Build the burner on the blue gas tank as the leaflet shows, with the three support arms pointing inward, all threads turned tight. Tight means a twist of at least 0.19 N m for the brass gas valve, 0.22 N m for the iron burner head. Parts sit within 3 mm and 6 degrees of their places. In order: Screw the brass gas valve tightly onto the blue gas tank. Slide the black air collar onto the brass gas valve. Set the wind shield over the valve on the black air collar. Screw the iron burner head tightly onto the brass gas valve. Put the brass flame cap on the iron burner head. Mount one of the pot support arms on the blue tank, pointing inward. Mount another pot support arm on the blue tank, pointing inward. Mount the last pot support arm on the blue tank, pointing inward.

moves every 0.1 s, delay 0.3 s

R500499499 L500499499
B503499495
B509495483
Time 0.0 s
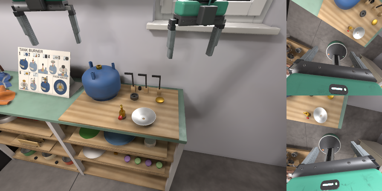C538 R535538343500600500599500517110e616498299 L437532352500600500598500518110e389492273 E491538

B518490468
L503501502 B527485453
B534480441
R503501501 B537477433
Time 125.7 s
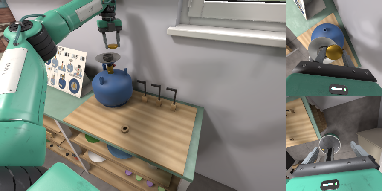C538 R599537298500600500588500453110e635498213 L458562430500600500590500544054e416531350 E529538

L494504484
L497502490
L498502494
L500504497
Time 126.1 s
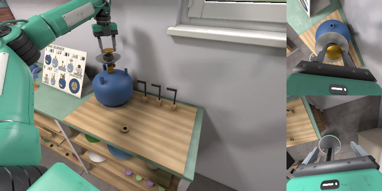C538 R599536298500600500588500453110e636498214 L455564422500600500590499544054e406533347 E529538

L500505498
L500504498
L500504498
L500504498
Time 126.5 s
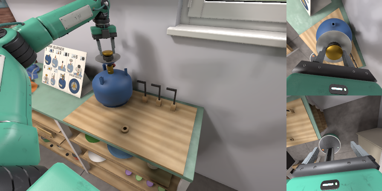C538 R599537298500600500588500453110e635498214 L454566421500600500590500544054e403535346 E529538

L500502499
hold
hold
hold
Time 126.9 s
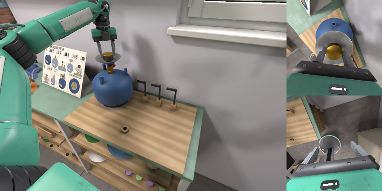C538 R599537298500600500588500453110e635498214 L454568420500600500590500544054e402536346 E529538

L500500499500500500514
hold
hold
hold
hold
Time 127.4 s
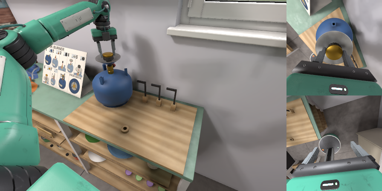C538 R599537298500600500588500453110e635498214 L454569421500600500590500544068e403536346 E529538

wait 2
L500487498
L502476498500499500496
L512474495499496499500e514486503
L523477492498492499494
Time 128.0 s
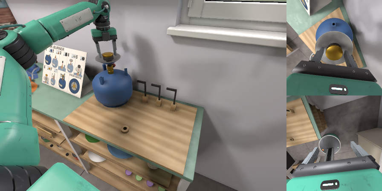C538 R599537298500600500588500453110e635498214 L454569421500600500590500544068e402536346 E529538

L535486489498488499500
L544497488497486498494
L546510489497485498500
L545521490497484498495
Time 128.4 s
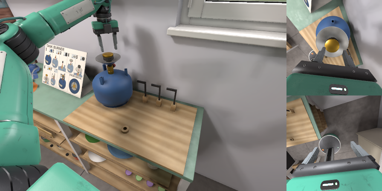C538 R599537298500600500588500453110e635498214 L459559419501600498587500549058e407531347 E529538

L539530493497485497500
L533535496497485497494e513510507
L527540498498485497500
L523542500498485496495
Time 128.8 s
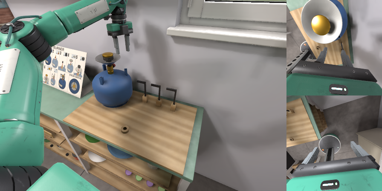C538 R599537298500600500588500453110e635498214 L478563415505600495574500567047e415531350 E529538

L518545502498485496500
L515544503498486497500
L510535502499489497500
L506524502500493498500
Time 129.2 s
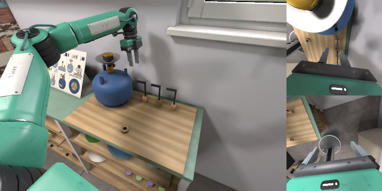C538 R599537298500600500588500453110e635498214 L490580415511599493557500582036e419537353 E529538

L502511500500496499500
L501502499500499499497
hold
hold
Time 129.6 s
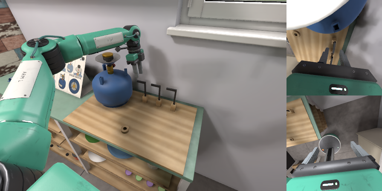C538 R599537298500600500588500453110e635498213 L495597416515599493542500591036e420544355 E529538

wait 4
L499499499
hold
hold
hold
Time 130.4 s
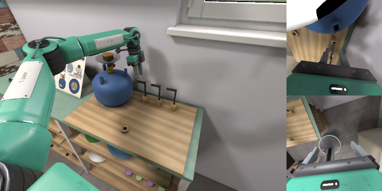C538 R599537298500600500588500453110e635498213 L495597417516598493542500591033e419544355 E529538

L500508497500498501500
L501518496500497501500
L502523496500497500500e501506501
L503522497
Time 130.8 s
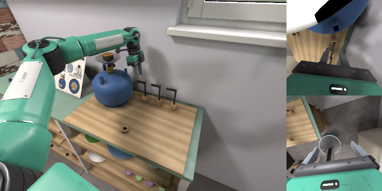C538 R599537298500600500588500453110e635498213 L495597417516598493542500591033e419544355 E529538

L503519497
L502515497
L501508498
hold
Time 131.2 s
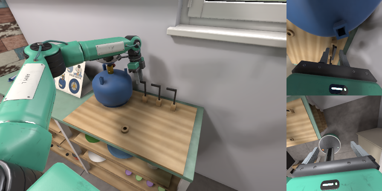C538 R599537298500600500588500453110e635498213 L496607416516598493539500592033e419547355 E529538

hold
L500499499501500500467
hold
hold
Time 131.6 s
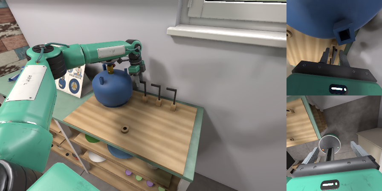C538 R599537298500600500588500453110e635498213 L496610415516598493539500592033e419549356 E529538

hold
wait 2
L500487499
L500475499
L500464498
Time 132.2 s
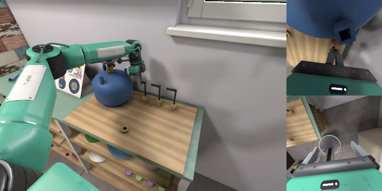C538 R599537298500600500588500453110e635498214 L496610415516599494539500592008e419549356 E529538

L499459498500498500500
L495454500500493500500
L490452500500487501500e499479495
L484452500500485501500e495478493
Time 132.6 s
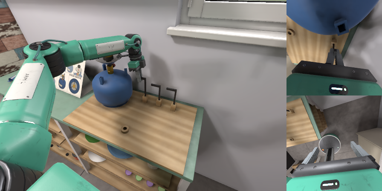C538 R599537298500600500588500453110e635498213 L496602415516599494539500592008e419545355 E529538

L480452501500484501500
L477453502500484501500
L477455502500485501500
L474456503500485500500
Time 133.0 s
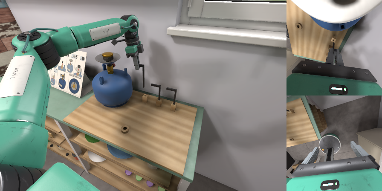C538 R599537298500600500588500453110e635498213 L492582416516599496523500597008e417537353 E529538

L473460504500485501500
L475467504500487501500
L482477502500491501500
L490488501501495500500
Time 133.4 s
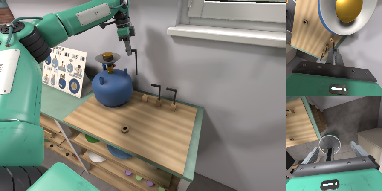C538 R599537298500600500588500453110e635498214 L482563417516599500500500600008e413530349 E529538

hold
L500498499
hold
hold
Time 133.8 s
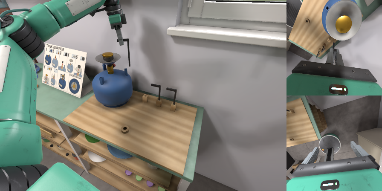C538 R599537298500600500588500453110e635498214 L474553419515599502486500599008e411527347 E529538

L500499498
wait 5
L492503503
L485508507500501500500
L484509507
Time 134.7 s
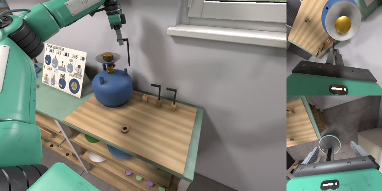C538 R599537298500600500588500453110e635498214 L474553419515599502486500599008e411527347 E529538

L489506504
L495504501e501500501
L499504499e502498501
L501504498
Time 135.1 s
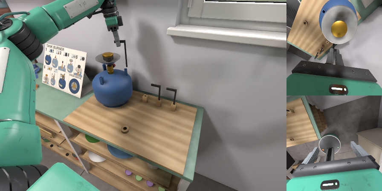C538 R599537298500600500588500453110e635498213 L469556421515599502486500599008e410529347 E529538

L501504498500500500500
L500504498
L500504498
hold
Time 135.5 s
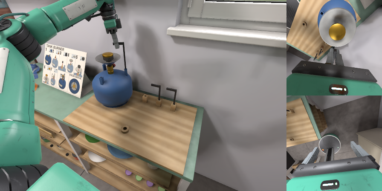C538 R599537298500600500588500453110e635498214 L468558422515599502486500599008e408529347 E529538

hold
hold
L500505499
L500512499
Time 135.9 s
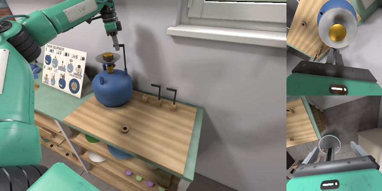C538 R599537298500600500588500453110e635498213 L468561422515599502486500599008e408530347 E529538

L500514499
L500510498
L500505498
L501500498
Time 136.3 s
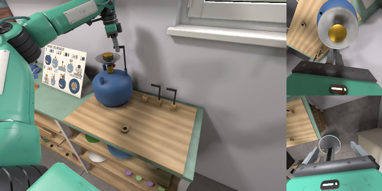C538 R599537298500600500588500453110e635498214 L468563422515599502486500599008e407531347 E529538

hold
hold
hold
hold
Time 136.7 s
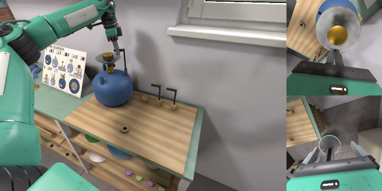C538 R599537298500600500588500453110e635498214 L468567422515599502486500599008e406533347 E529538

L500500498
L500502498
hold
hold
hold
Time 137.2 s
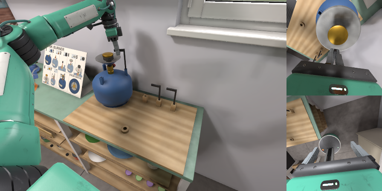C538 R599537298500600500588500453110e635498214 L468567422515599502486500599008e406533347 E529538

L500501499500500500518
L500500499
hold
hold
hold
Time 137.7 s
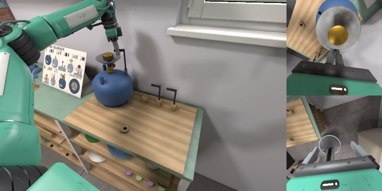C538 R599537298500600500588500453110e635498214 L468567422515599502486500599020e406533347 E529538

L500497498
hold
hold
hold
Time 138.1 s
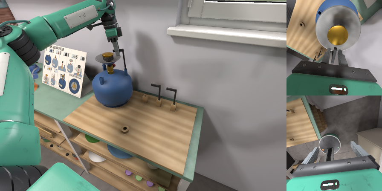C538 R599537298500600500588500453110e635498214 L468567422515599502486500599026e406533347 E529538

L498486498
L498472498500501500500
L508465496500504500500
L522468494500508500503
L537485491500510500500
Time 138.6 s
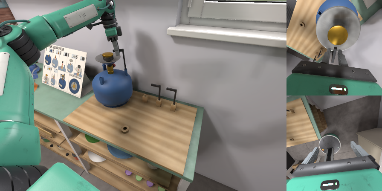C538 R599537298500600500588500453110e635498213 L467565422515599502486500599026e406532347 E529538

L547504488500511500500
L548521487500512500500e523502509
L544529486500512499500
L539536486500512499500
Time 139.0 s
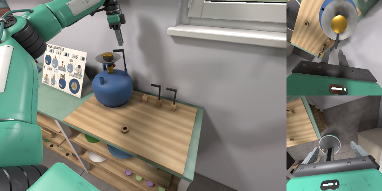C538 R599537298500600500588500453110e635498214 L476553420516599501496500600029e414527349 E529538

L535540486500512499503
L532543487500512499500
L531544487500512499500
L529545487500512499500
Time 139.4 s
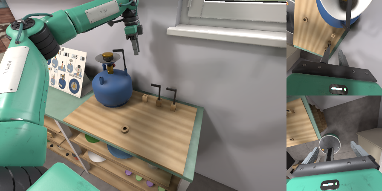C538 R599537298500600500588500453110e635498214 L495565415516599498514500599029e421530352 E529538

L525543488500512499500e515515507
L520536489500509499500
L513525492500506500503
L507512495500503500500
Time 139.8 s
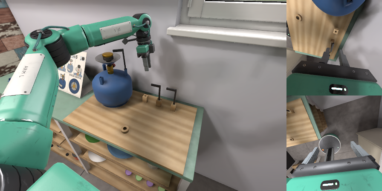C538 R599537298500600500588500453110e635498213 L508585410516599495532500595032e426538356 E529538

L502503498
hold
hold
hold
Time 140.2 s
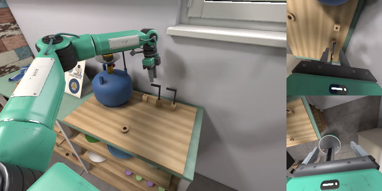C538 R599536298500600500588500453110e635498213 L515597407515599493541500591035e430542357 E529538

hold
L501509498
L502518497
L503523497
L503522498
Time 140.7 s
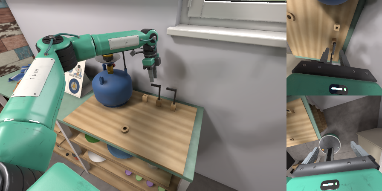C538 R599537298500600500588500453110e635498213 L515597407516599493541500591035e430542357 E529538

L503520497
L502516497
L502508498
hold
